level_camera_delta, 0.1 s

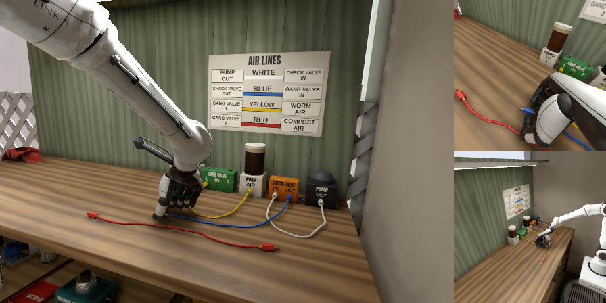R -179 322 656, -36 93 -3, 8 6 100, 18, tips 24 38 155, 24 95 156, 9 62 105, -14 57 94, -31 55 85. Base. Camera 329, 1 19 98, 100 -4 0

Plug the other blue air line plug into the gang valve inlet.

R500503499500499500500t500500500i500500500m500500500r500500499l501500500 B500500500
